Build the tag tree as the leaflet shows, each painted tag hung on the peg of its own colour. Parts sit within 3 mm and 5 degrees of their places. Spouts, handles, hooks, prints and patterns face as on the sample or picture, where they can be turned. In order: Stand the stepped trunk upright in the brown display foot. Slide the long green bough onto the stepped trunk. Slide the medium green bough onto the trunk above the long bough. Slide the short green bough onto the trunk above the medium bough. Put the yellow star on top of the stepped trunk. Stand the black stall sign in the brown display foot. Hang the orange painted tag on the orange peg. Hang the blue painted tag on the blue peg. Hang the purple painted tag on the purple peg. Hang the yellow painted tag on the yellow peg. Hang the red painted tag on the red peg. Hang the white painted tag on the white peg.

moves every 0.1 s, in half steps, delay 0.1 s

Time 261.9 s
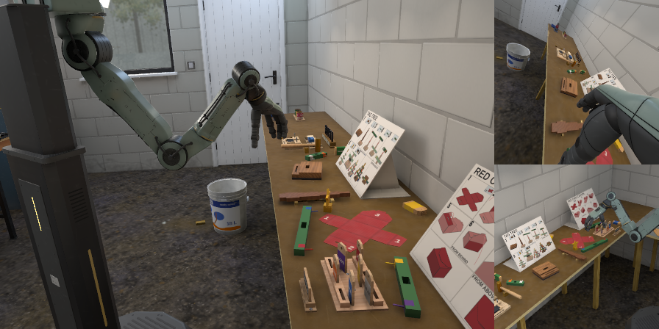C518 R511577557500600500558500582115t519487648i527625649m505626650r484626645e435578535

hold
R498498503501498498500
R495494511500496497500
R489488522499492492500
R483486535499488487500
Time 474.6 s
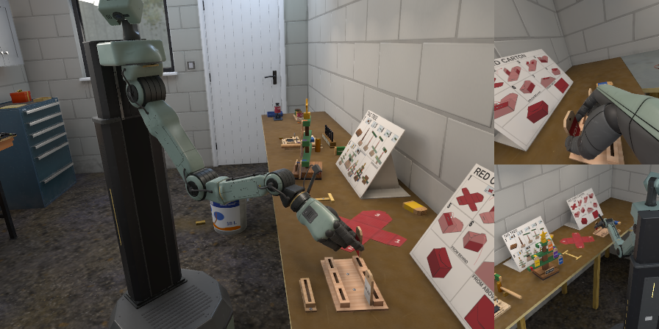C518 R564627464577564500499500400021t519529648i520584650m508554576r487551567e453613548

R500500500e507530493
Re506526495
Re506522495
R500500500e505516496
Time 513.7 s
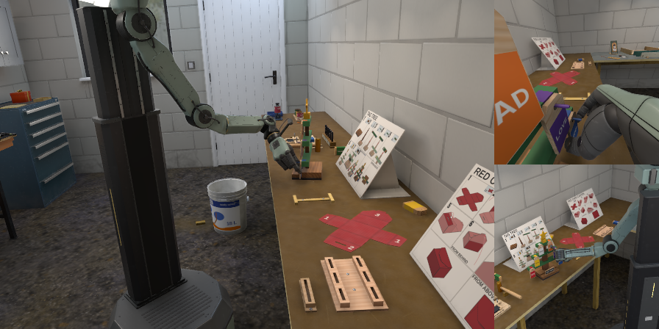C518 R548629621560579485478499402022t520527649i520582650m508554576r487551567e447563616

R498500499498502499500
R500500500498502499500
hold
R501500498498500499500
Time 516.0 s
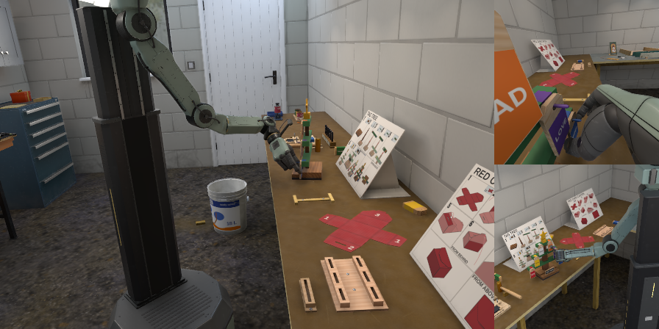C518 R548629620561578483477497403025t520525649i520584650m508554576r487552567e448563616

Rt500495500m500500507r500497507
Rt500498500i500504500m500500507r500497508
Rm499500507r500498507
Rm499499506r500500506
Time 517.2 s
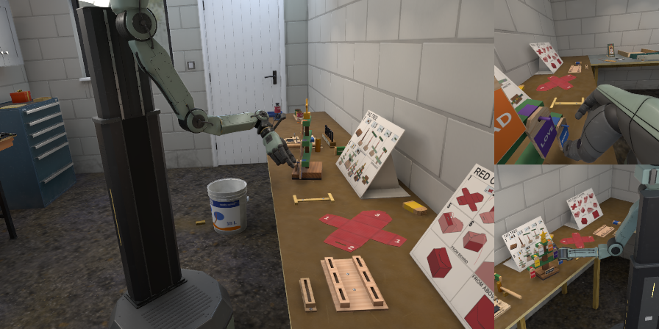C518 R539621622560578484477497403032t520521649i520592650m508552589r487548579e438568613

R435504498
R455504498500500500500
R474504499
R488502499
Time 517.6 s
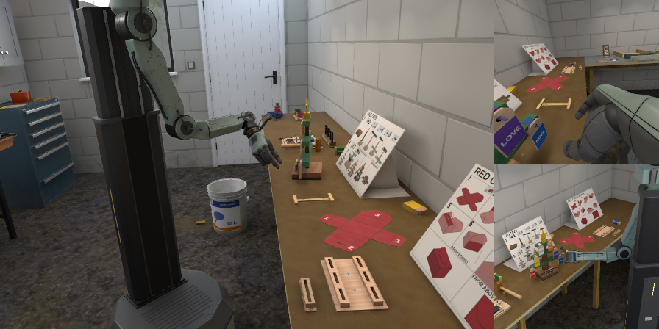C518 R525621622561577483477497403032t520521649i520592650m508552589r487548579e427573608

hold
hold
hold
hold
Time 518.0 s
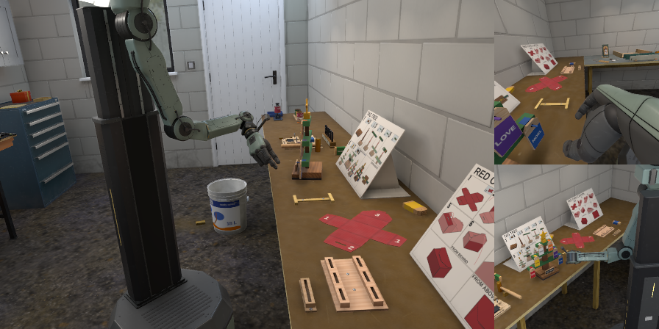C518 R523622622561578483477497403032t520521649i520592650m508552589r487548579e426573607

hold
hold
hold
hold
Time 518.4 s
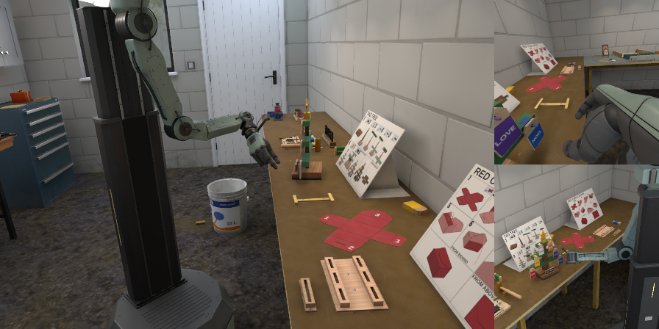C518 R523622622561578483477497403032t520521649i520592650m508552589r487548579e426573607

hold
hold
hold
hold
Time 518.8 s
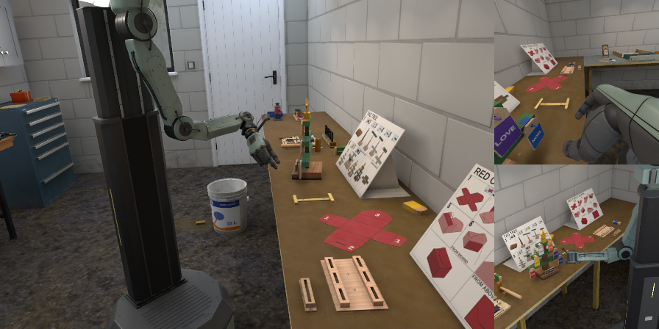C518 R523622622561578483477497403032t520521649i520592650m508552589r487548579e426573607

done
